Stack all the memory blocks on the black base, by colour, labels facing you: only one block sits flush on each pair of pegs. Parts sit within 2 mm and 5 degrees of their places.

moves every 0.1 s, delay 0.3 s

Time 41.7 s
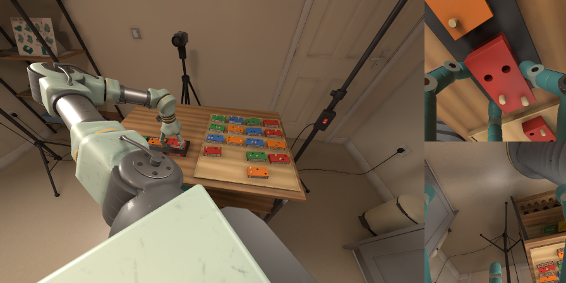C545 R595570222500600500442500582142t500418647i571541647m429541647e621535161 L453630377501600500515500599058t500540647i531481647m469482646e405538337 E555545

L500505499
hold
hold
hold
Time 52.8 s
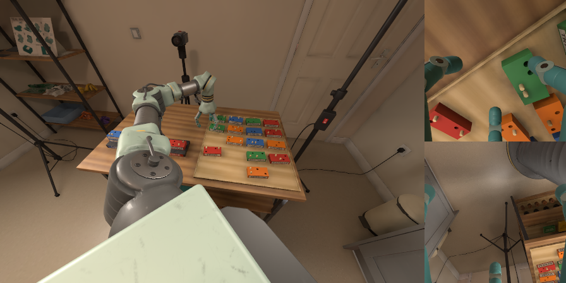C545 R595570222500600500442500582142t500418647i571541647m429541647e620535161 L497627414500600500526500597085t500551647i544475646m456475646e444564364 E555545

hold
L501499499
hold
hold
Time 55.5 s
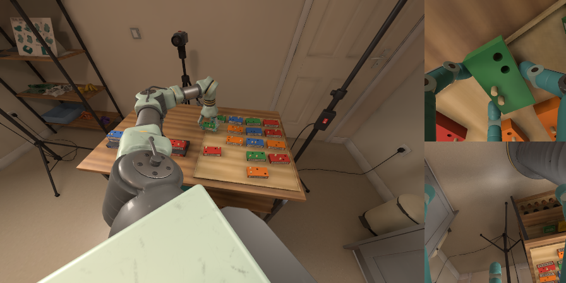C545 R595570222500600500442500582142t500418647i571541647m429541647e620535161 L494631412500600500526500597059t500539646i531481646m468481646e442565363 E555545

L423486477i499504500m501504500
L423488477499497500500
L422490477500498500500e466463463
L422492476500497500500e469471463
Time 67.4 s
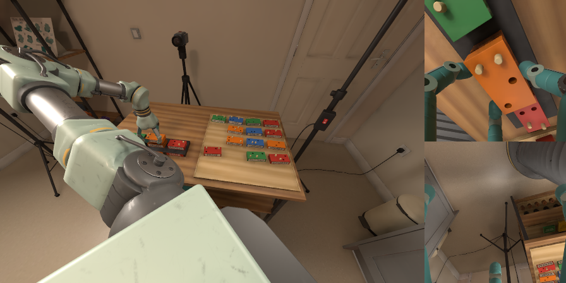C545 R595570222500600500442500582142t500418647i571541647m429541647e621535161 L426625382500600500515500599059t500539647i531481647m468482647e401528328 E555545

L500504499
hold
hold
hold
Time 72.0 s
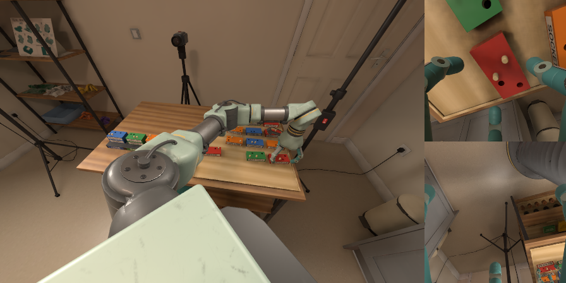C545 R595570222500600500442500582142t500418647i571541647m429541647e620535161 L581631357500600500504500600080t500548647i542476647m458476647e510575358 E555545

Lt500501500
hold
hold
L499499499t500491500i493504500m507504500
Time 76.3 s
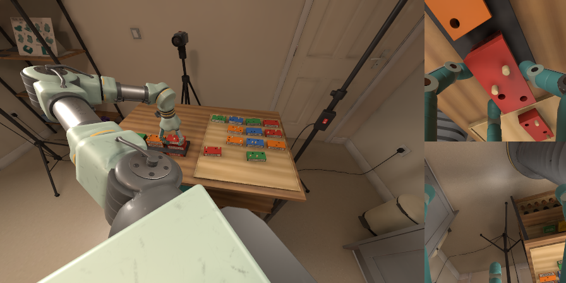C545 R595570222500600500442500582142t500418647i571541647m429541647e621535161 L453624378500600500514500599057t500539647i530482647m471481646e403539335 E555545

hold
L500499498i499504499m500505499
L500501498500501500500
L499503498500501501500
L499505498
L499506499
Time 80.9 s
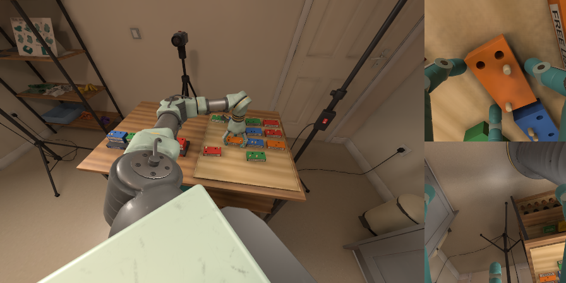C545 R595570222500600500442500582142t500418647i571541647m429541647e620535161 L530637388500600500520500598076t500547647i540477647m460477646e463575366 E555545

hold
Lt500492500i493504500m507504501
Lt500488500i490506500m510506501
Lt500489500i490506500m510506500
L499497499t500497499i496502499m504502499
L495491499t500496498i497503498m503503498
L490483498i498503499
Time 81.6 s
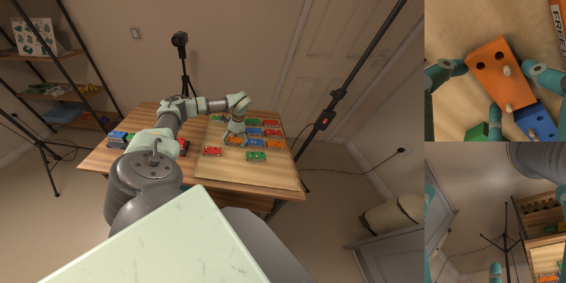C545 R595570222500600500442500582142t500418647i571541647m429541647e620535161 L530637388500600500520500598065t500540647i536480647m464480647e463575366 E555545

L478475498t500492499i496505499m504504499
L466471497m503504500
L450469496500499500500
L438469495
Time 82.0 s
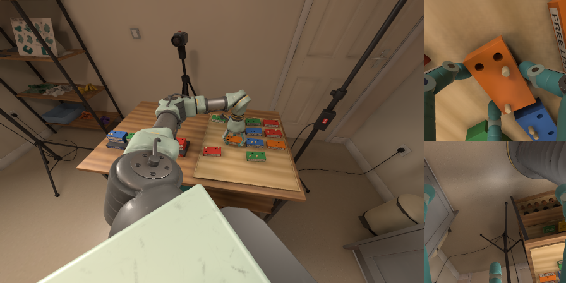C545 R595570222500600500442500582142t500418647i571541647m429541647e620535161 L529635388500600500520500598059t500539646i532481646m468481646e461573366 E555545

L429472494500498500500i498505499m502505499
L425475494
L424479494
L424483494499499500500
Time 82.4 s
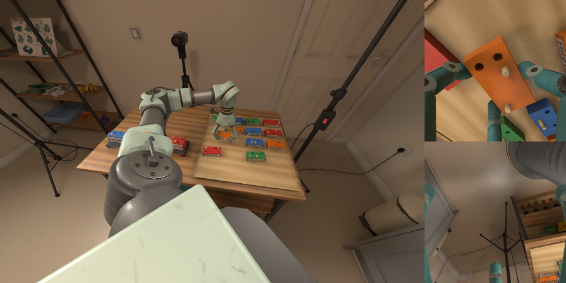C545 R595570222500600500442500582142t500418647i571541647m429541647e620535161 L513625387500600500519499598058t500539647i531481646m469481646e446565364 E555545

L424487494t500493499i499505500m501505500e447459463
L423490493500498500500e452465460
L423492493e457469458
L422495493
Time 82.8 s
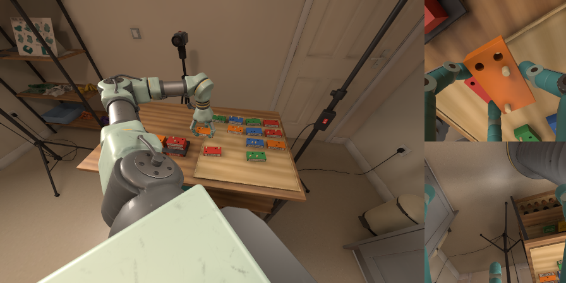C545 R595570222500600500442500582142t500418647i571541647m429541647e620535161 L487617385501600501518499598058t500539647i531481646m469481646e423551354 E555545

L422499494499499501500
L424501494
L432503495500498501500
L442504495e483493473
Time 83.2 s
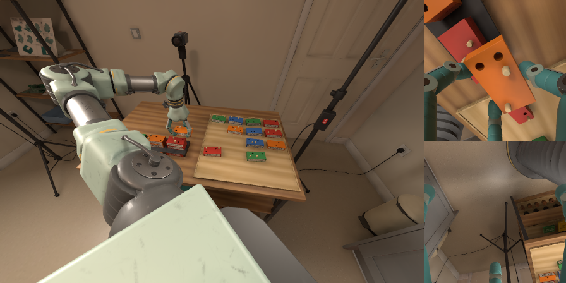C545 R595570222500600500442500582142t500418647i571541647m429541647e621535161 L459615384501600501516499599058t500539647i531482647m469481647e407539339 E555545

L457505496e488498481
L469505497e492502488
L483503497500500500500e496501494
L493501498
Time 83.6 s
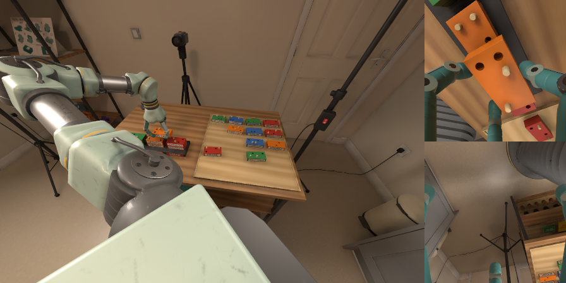C545 R595570222500600500442500582142t500418647i571541647m429541647e621535161 L435616382500600500515500599058t500539647i531482647m469481647e399532327 E555545

hold
hold
hold
hold
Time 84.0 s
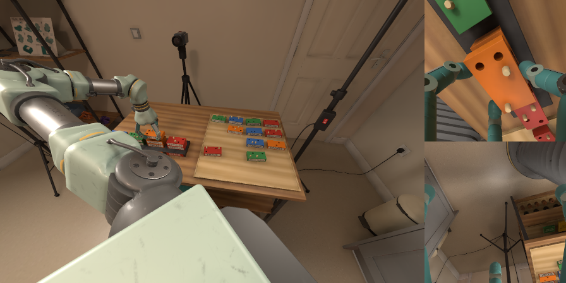C545 R595570222500600500442500582142t500418647i571541647m429541647e621535161 L427618381500600500515500599058t500539647i531482647m469481647e396533323 E555545

L499500499501500500500
L498502499501500499500
L498504499
L498505499
L499505499
L500505499
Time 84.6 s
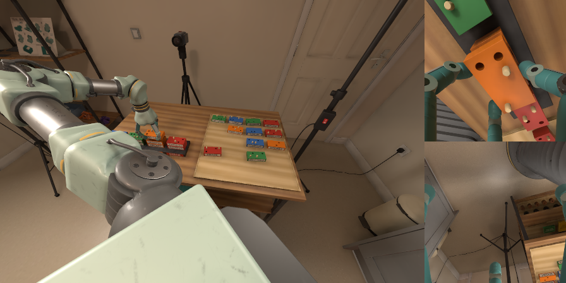C545 R595570222500600500442500582142t500418647i571541647m429541647e621535161 L426619382500600500514499599058t500539647i531482647m469481647e396533323 E555545

L500504499
hold
hold
hold
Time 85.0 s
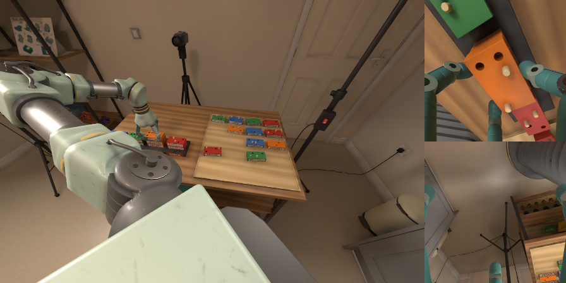C545 R595570222500600500442500582142t500418647i571541647m429541647e621535161 L426621382501600501514499599058t500539647i531482647m469481647e396534324 E555545

Lt500496499i500502499m501502499
L500500499t500499500i500500501m501500500
Lt500502500i501499500m499499500
L499497498t500503500i503499500m497499500
L499486498t500504500i504499500m495498500
L501473499t500507500i508496500m492496500
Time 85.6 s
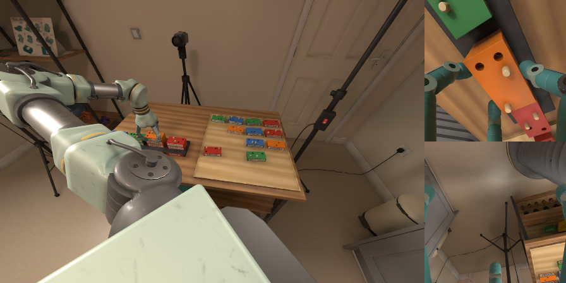C545 R595570222500600500442500582142t500418647i571541647m429541647e621535161 L426622382501600501514499599060t500540647i531481647m469481647e396534324 E555545

L508463501t500509500i511494500m489495500
L518461503
L539474509500501500500e512497518
L557491515500502500500e520509534
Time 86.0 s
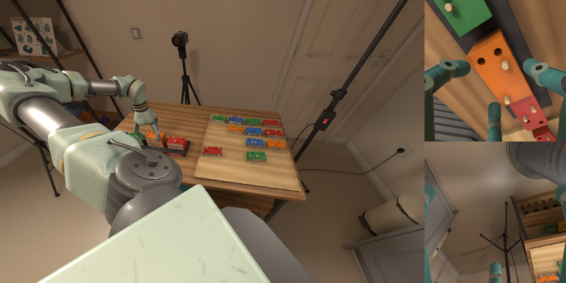C545 R595570222500600500442500582142t500418647i571541647m429541647e621535161 L426617382501600501514499599073t500547647i537478647m463478647e396533323 E555545

L570506519t500500499e528522547
L573511520500502500500
L574513519500502500500
L573513519500502500500
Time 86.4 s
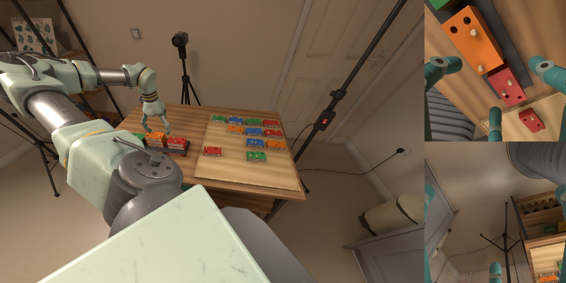C545 R595570222500600500442500582142t500418647i571541647m429541647e621535162 L441609386501600501516499599086t500552647i544474647m456475647e400531328 E555545

L573513518500502500500
L572513519500502500500
L572514519
L572514519501502500500
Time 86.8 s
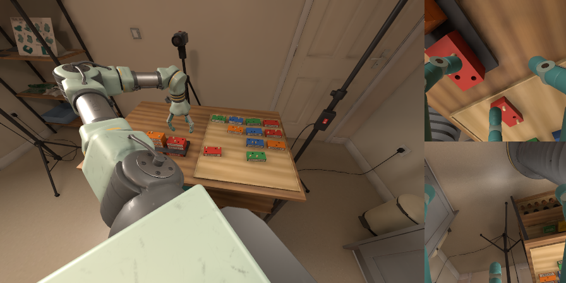C545 R595570222500600500442500582142t500418647i571541647m429541647e621535161 L467614393500600500518500598086t500551646i544474647m456475647e412541345 E555545

L573513519501502500500e568542529
L573513518501502500500
L573512518501502500500
L572512518501502500500
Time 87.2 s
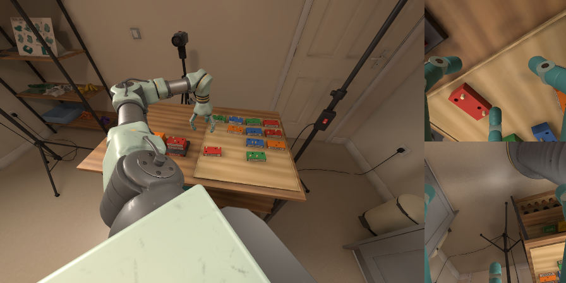C545 R595570222500600500442500582142t500418647i571541647m429541647e620535161 L493620400500600500520500598086t500551646i544474647m456475647e431558359 E555545

L564511516501502500500
L554509514501502500500
L539507510
L528505507
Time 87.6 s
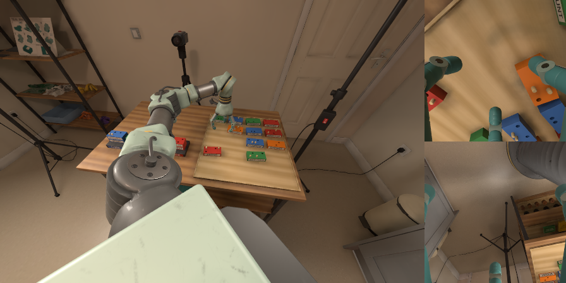C545 R595570222500600500442500582142t500418647i571541647m429541647e620535161 L519625407500600500523500597086t500551646i544474647m456475647e457568366 E555545

L515503503
hold
hold
hold
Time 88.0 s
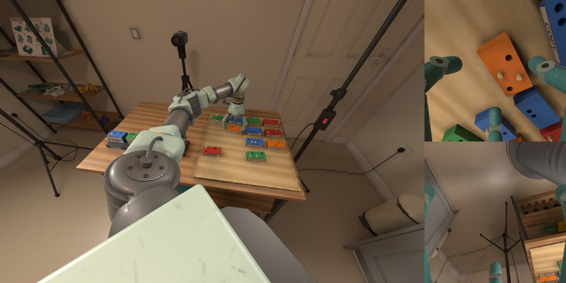C545 R595570222500600500442500582142t500418647i571541647m429541647e620535161 L533628411500600500524500597086t500551646i544474647m456475647e476570367 E555545

L499508499500501500500t500496500i497502500m503502500
L499518499i496503500m504502500
L499523499i498502500m503501500
L499519499t500497500i496502500m504502500
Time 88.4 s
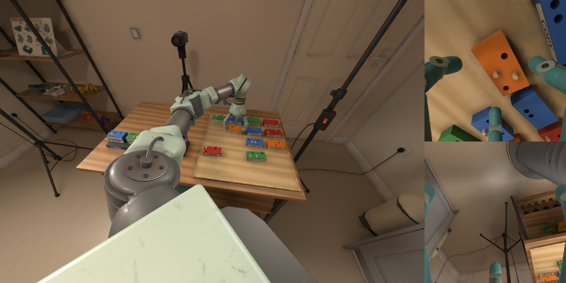C545 R595570222500600500442500582142t500418647i571541647m429541647e620535161 L534628412500600500524500597086t500551646i544474647m456475647e478570367 E555545

L499510499t500499500i499500500m501500500
hold
hold
Lm499500500
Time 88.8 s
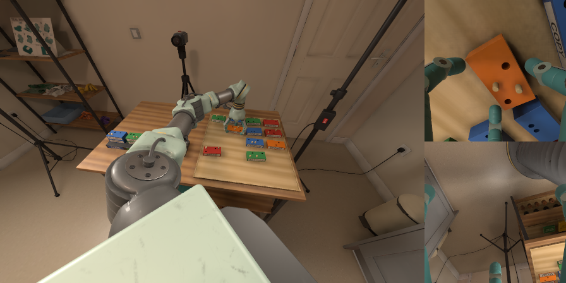C545 R595570222500600500442500582142t500418647i571541647m429541647e620535161 L533636412500600500525500597077t500547646i540477647m460477647e479574366 E555545

hold
L500499499t500496500i496502500m504502500
Lt500488500i490506500m510506500
Lt500488500i490506500m510506500
Lt500498500i496503499m504502499
L498497498t500499499i498502499m502502499
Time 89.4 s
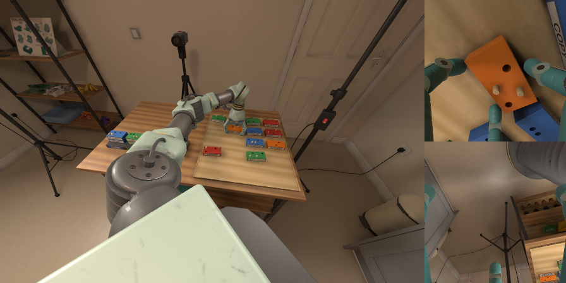C545 R595570222500600500442500582142t500418647i571541647m429541647e620535161 L533637412500600500525500597073t500544646i538478647m462478647e479574366 E555545

L495492497t500493498i495505498m505505498
L489486496i496504499
L477481493500499500500t500493499i495504499m505504499
L464479489
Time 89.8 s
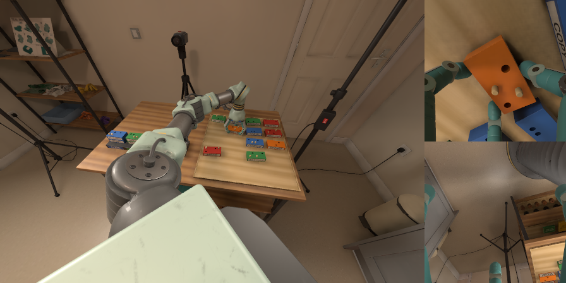C545 R595570222500600500442500582142t500418647i571541647m429541647e620535161 L533636412500600500525500597060t500540646i532481646m468481646e479574366 E555545

L449478485
L439477482500498499500i498504499m502504499
L433476481
L432476480499498500500
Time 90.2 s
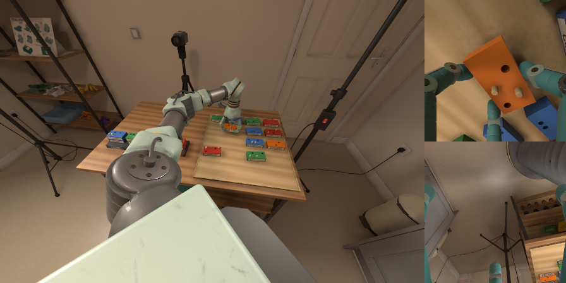C545 R595570222500600500442500582142t500418647i571541647m429541647e620535161 L524631409500600501524499597056t500539647i529481646m471481646e470572367 E555545

L432476480499498500500
L432477479
L431477480499498500500i499505500m501505500
L431478479
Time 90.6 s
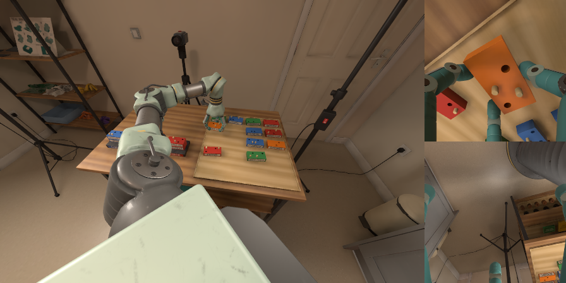C545 R595570222500600500442500582142t500418647i571541647m429541647e620535161 L502623403500600501522499598056t500539647i529481646m471481646e445565364 E555545

L431479479499498501500
L431480479500498500500
L430482480500498500500
L430484480500498500500
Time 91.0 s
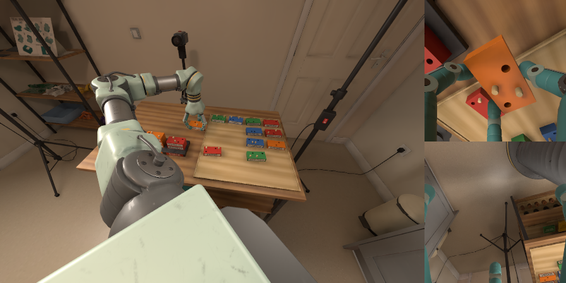C545 R595570222500600500442500582142t500418647i571541647m429541647e620535161 L477615396500600500520500598056t500539647i529481646m471482646e423551355 E555545

L429489479
L431493479500498500500e471479458
L438499481e475487462
L448503484500498500500i500505499m500505499e481495471
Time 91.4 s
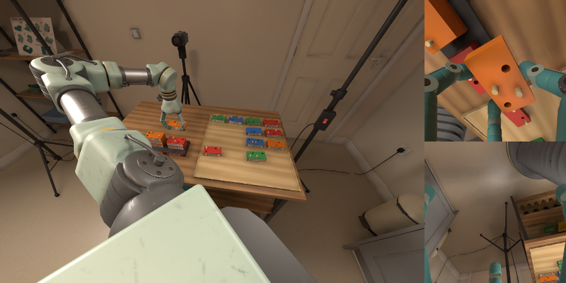C545 R595570222500600500442500582142t500418647i571541647m429541647e621535161 L452610389500600500518500598056t500540647i529482646m471482646e408535340 E555545

L461507488
L474508492
L486506495
hold
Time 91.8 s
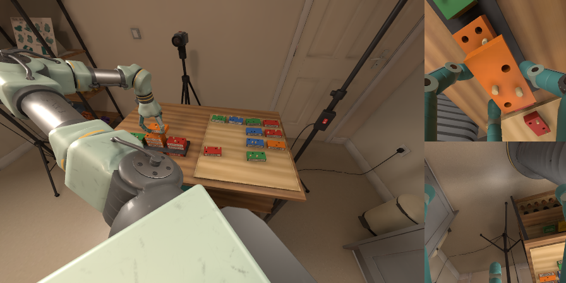C545 R595570222500600500442500582142t500418647i571541647m429541647e621535161 L431610383501600500516500599056t500540647i529482646m471482646e399530326 E555545

hold
hold
hold
L500500498500499501500
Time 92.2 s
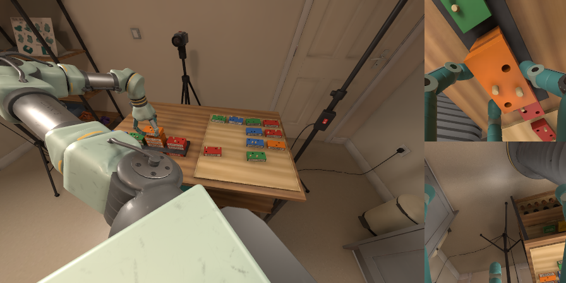C545 R595570222500600500442500582142t500418647i571541647m429541647e621535161 L426613382500600500515500599056t500540647i530482646m471482646e397530322 E555545

L500502497501499501500
L500504497
L500505498
L499505498
L500505499
L500504499i497503499m503503499
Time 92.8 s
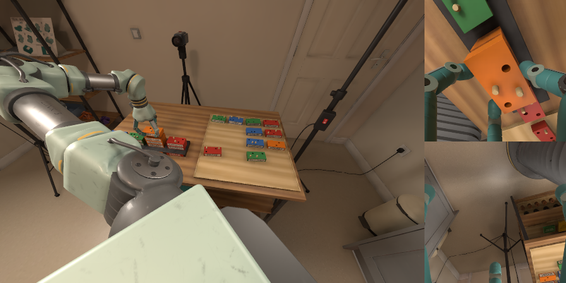C545 R595570222500600500442500582142t500418647i571541647m429541647e621535161 L426614381499600501515499599056t500540647i530482646m471482646e396530322 E555545

L500502499
hold
hold
Lt500495499i498503499m502503499
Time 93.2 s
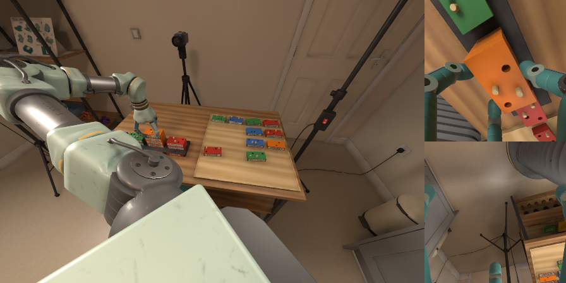C545 R595570222500600500442500582142t500418647i571541647m429541647e621535161 L426616382499600501515499599056t500540647i529482646m471482646e397531323 E555545

L499500498t500498500i499501500m500501500
L500499498t500501500i501500500m499500500
L500497498t500502500i502499500m498499500
L502487499t500503500i504498500m497498500
L507476499t500504500i505498500m496498500
L522469499t500511500i512494501m488494501
L538470498t500508500i511495501m488495501
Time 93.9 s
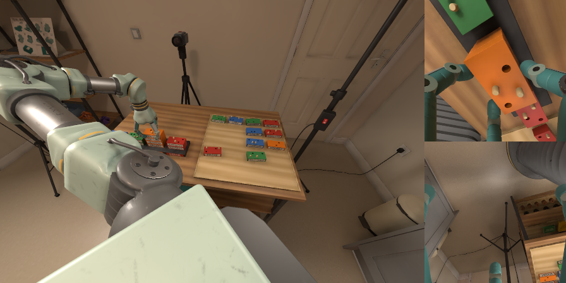C545 R595570222500600500442500582142t500418647i571541647m429541647e621535161 L426617381499600501515499599058t500542647i529481646m471481646e396531323 E555545

L557480498i509496500e514501522
L568491498i504499500e519512533
L575501498
L576506499i501500500
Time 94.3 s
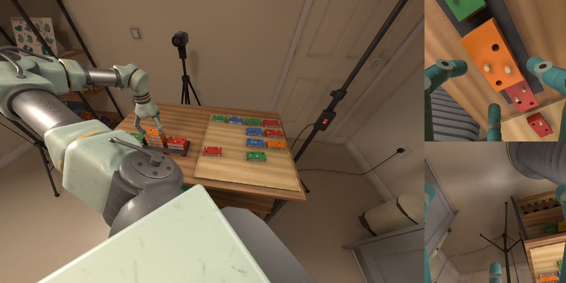C545 R595570222500600500442500582142t500418647i571541647m429541647e621535161 L433608382499600501515499599080t500551647i540476647m460476647e398527324 E555545

L576508498500501499500m499500500
L576509498
L575510497
L575511498
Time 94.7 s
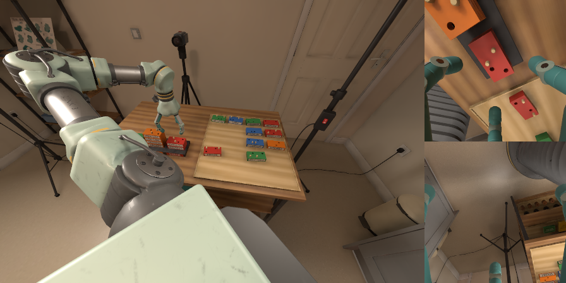C545 R595570222500600500442500582142t500418647i571541647m429541647e621535161 L458607381499600501515499599085t500551647i544475647m457475647e406532336 E555545

L575511498
L576511498
L576511498e570552529
L576511498500501500500e573541523
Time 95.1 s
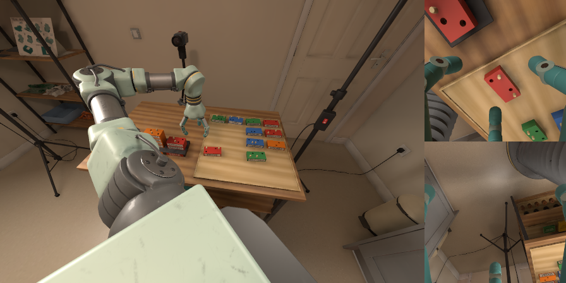C545 R595570222500600500442500582142t500418647i571541647m429541647e620535161 L485611381499600501516499599086t500551647i544474647m456475647e421547353 E555545

L575511498e576529518
L575511497
L575511497e576513508
L575511497e575507503
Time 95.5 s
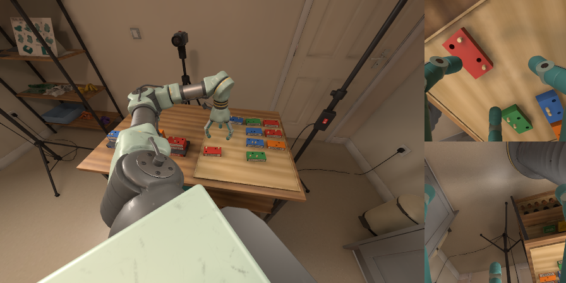C545 R595570222500600500442500582142t500418647i571541647m429541647e620535161 L512615381500600500515500599086t500551647i544474647m456475647e444566363 E555545

L575511498e575499499
L575511498e575499493
L575511499500501499500e577495488
L573512498
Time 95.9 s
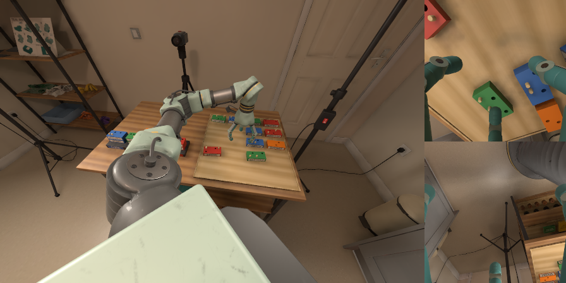C545 R595570222500600500442500582142t500418647i571541647m429541647e620535161 L539620380499600500516500599086t500551647i544474647m456475647e471571367 E555545

L565511498
L555509498e562494476
L541507499
L528505500
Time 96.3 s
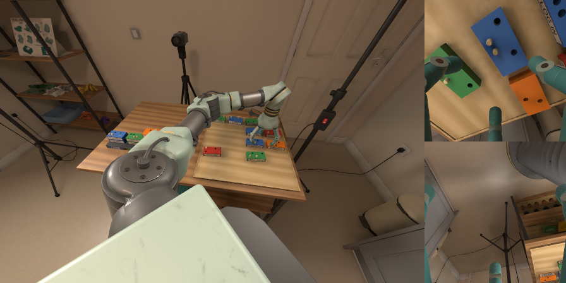C545 R595570222500600500442500582142t500418647i571541647m429541647e620535161 L566624380499600499517501599086t500551647i544474647m456475647e498570364 E555545

L515503500501500499500
hold
hold
L498499499
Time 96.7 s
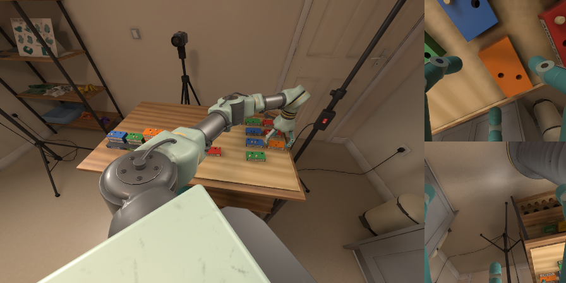C545 R595570222500600500442500582142t500418647i571541647m429541647e619535161 L583628380499600499517501599086t500551647i544474647m456475647e516568356 E555545

hold
L498501499t500496500i497502500m503502500
L498509499t500497500i496502500m504502500
L497518499t500495499i494504499m506504499
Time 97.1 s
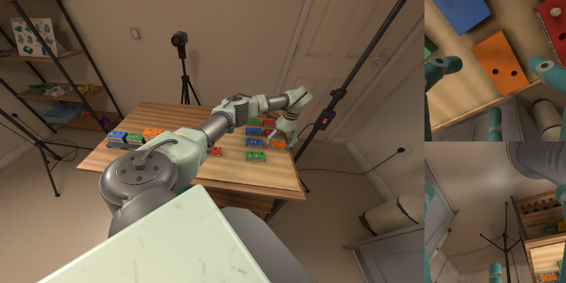C545 R595570222500600500442500582142t500418647i571541647m429541647e620535161 L585628380500600500517500599086t500551647i544474647m456475647e518568355 E555545

L498523499t500498500i498501500m502501500
L498520500500500499500t500499500m499499500
L499512500i501499500
Lm499499500
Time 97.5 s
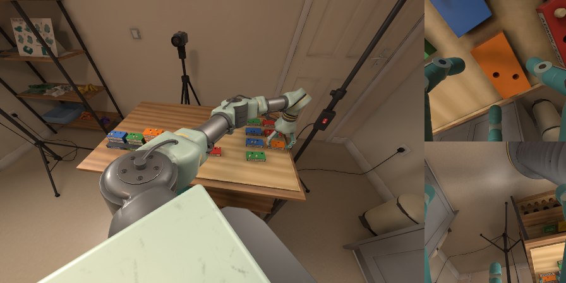C545 R595570222500600500442500582142t500418647i571541647m429541647e620535161 L584631380500600500517500599078t500548647i540477646m460477647e518570355 E555545

L499499499i501500500
hold
hold
hold
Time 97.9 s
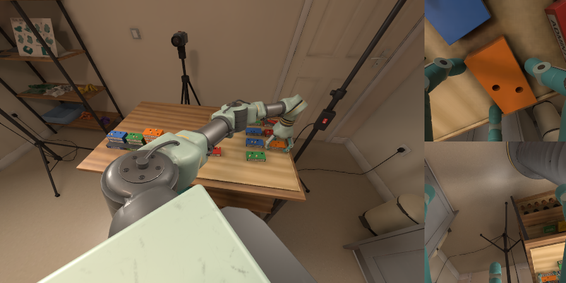C545 R595570222500600500442500582142t500418647i571541647m429541647e620535161 L584637380500600500517500599077t500547647i540477646m459476647e518573354 E555545

hold
L498499500
L497499500
hold
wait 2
